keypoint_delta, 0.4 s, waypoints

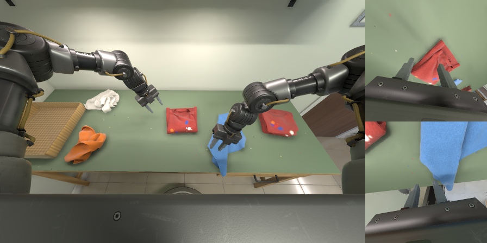R 160 545 239, -31 92 -22, 95 27 -16, 33. L -153 521 477, 30 95 7, 75 -28 59, 60. Base. Head 0 54. Camera 1422, 0 81 58, 100 0 0

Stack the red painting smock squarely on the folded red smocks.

R487499570489499516506508520 L507508502511498485496502510 E500500
